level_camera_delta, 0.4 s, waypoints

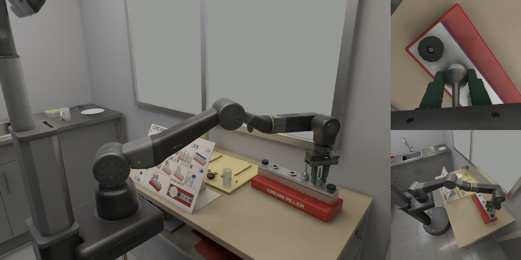R 473 535 946, 0 100 -1, -99 0 -12, 32. Base. Camera 665, -1 32 95, 100 2 0

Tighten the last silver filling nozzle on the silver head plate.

R501500501500581500468 B500500500
